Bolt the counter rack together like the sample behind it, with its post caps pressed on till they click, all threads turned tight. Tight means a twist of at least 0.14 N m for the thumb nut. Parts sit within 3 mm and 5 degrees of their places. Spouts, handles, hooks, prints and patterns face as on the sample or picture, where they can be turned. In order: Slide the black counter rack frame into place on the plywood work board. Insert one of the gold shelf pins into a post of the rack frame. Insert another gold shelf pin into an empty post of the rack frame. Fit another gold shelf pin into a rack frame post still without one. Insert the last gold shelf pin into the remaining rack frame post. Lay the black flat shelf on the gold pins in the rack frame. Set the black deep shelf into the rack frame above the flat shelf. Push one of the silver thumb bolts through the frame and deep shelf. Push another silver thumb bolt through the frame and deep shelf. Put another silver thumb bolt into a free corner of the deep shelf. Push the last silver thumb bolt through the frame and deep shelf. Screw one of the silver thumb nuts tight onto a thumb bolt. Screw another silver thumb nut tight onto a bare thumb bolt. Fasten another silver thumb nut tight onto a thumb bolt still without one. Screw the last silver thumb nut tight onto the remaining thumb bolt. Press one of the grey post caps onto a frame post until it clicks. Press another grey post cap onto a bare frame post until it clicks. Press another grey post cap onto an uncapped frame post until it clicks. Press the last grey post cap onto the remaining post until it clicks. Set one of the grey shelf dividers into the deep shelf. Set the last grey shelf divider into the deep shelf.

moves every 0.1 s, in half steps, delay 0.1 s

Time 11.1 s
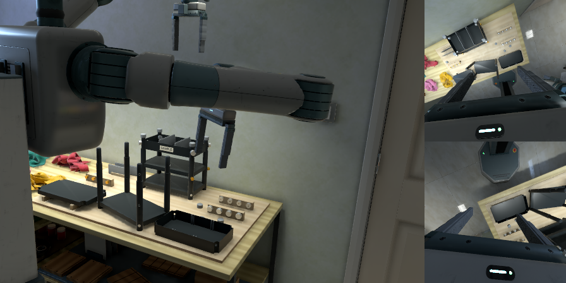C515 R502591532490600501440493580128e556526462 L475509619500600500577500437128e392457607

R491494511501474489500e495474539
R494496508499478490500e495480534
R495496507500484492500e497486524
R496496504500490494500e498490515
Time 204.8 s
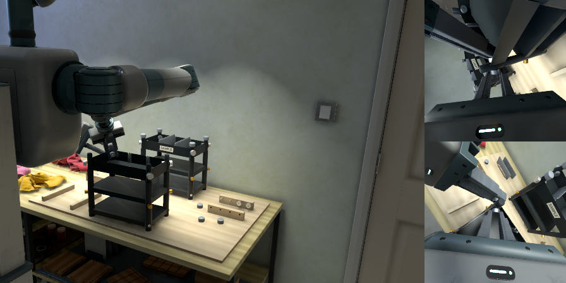C515 R398623627500583556588474539019e475533575 L395623640580548536456588480023e259571603

L500490494516502461500e482594417
L502490493516502461500e494608406
L499494493514500468500e501602408
L497496494508500479500
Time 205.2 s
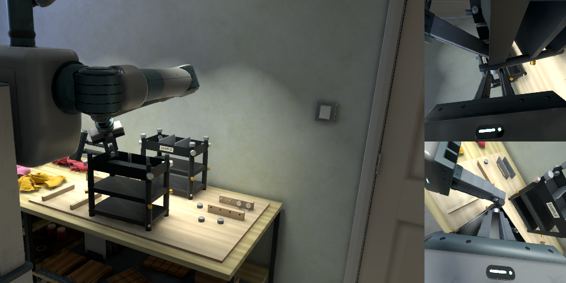C515 R399623627500583556588473539019e475533575 L395622640589523539479597491023e256591586

hold
hold
hold
L500496494505500490500
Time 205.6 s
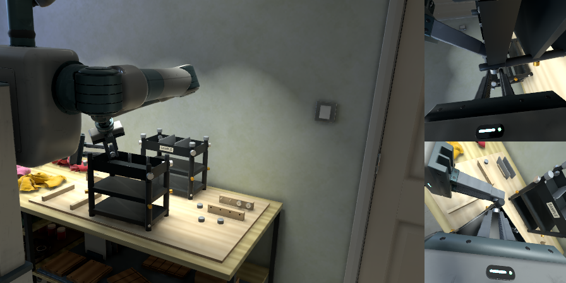C515 R399623627500583556588474539019e475533575 L395622640590516540485599493022e257595582

L500496494508500482500
L500498494507500483500
hold
L500498494502500496500
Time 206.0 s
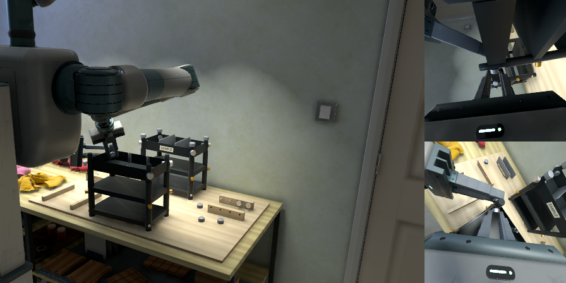C515 R399623627500583556588474539019e475533575 L395621640591509541492600496023e258602575

hold
hold
hold
R503500495499500501500
R503502492497500500510
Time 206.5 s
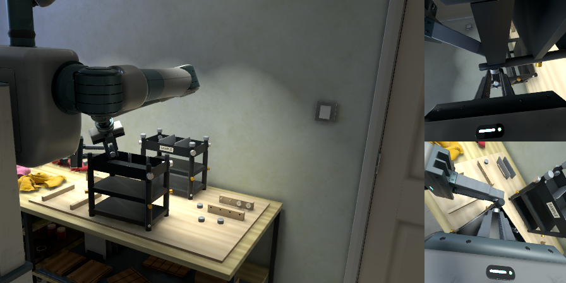C515 R399623627500583556588474539019e475533575 L395621640591508541493600497023e259604574

R503502489497500500505
R503500492
hold
hold
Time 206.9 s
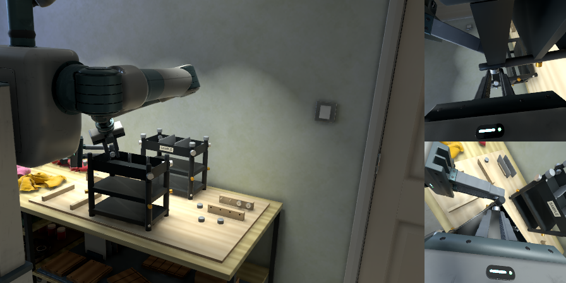C515 R399623626500584555588474540024e475533575 L395621640591508541493600497023e259604573

hold
R499496499
R499496501
R498498504
R498498504
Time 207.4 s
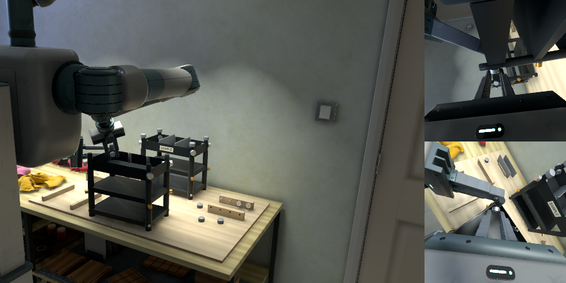C515 R399623626500584554588474540024e475533575 L395621640591507541493600497023e259604573

R497498505
hold
hold
R497498503500498500497
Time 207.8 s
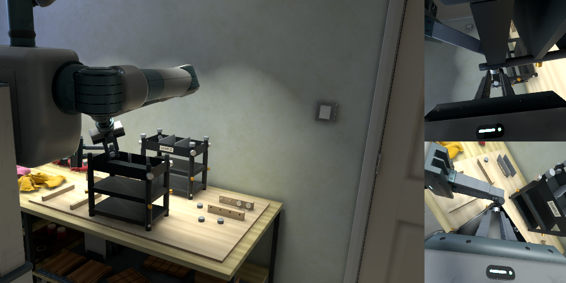C515 R399623627501584554588474539024e475533575 L395621640591507541493600497023e259604573

hold
R499498501501498501479
R499498501
hold
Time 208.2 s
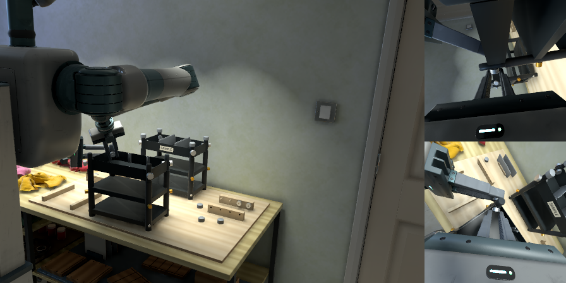C515 R399623627501584554588474539019e475533575 L395621640591507541493600497023e259604573

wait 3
R497500500492500521500
R496500498485500537500
R497500500485500537500
R497498500 L503498495
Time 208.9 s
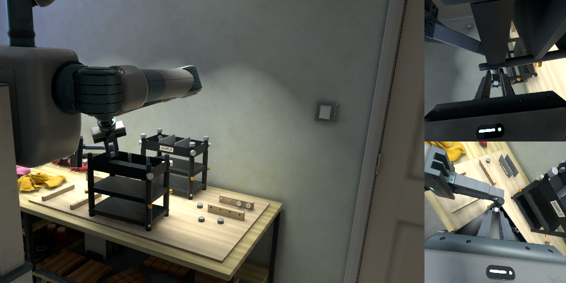C515 R399623627494586551590482540019e479534573 L395621640591508541493600497023e259603574

hold
hold
hold
R500500497500500503510
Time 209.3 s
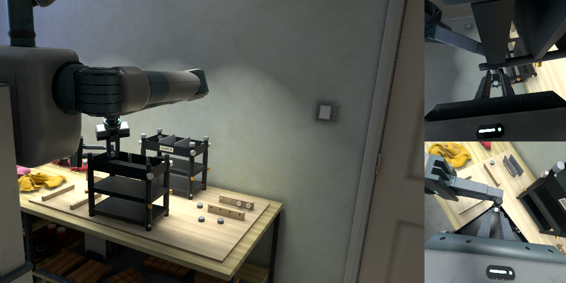C515 R398623627487587548591492541020e483535571 L395621640591508541492600497023e259603574

R502500496500500503504
R500498494 L503498495500502497511
R503498489500500503500e507498496
R505498485e507494496 L502498496500500500500
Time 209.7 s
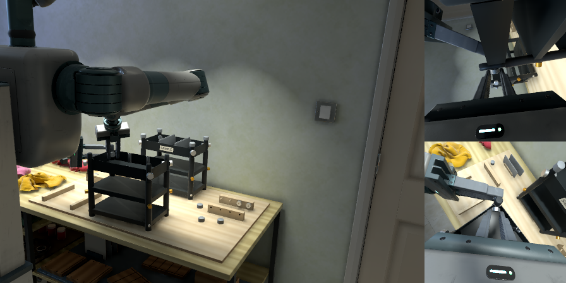C515 R399623626486587548591492541023e484536570 L395621640591507541493600497034e259604573

R507492481e509494495 L497498497500496503500
R507484478e515490492 L493498498498494510500
R508476474 L486498496495494515500
R513468470 L479496497493496519500
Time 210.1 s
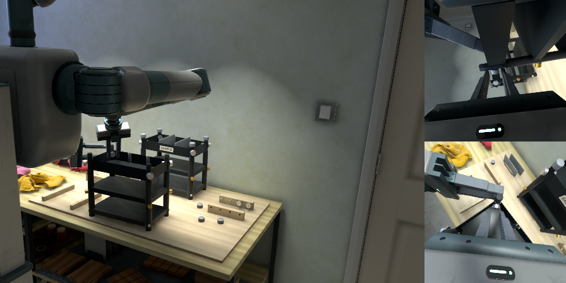C515 R399623624485587548591493541024e486534569 L394622640590509542491600496034e258603574

R532466466 L471496494490500525500
R556464466 L465496491484504527500
R591460472500502500500e575460443 L461496487473506521500
R618456482499504499500e585448429 L464498481462504515500
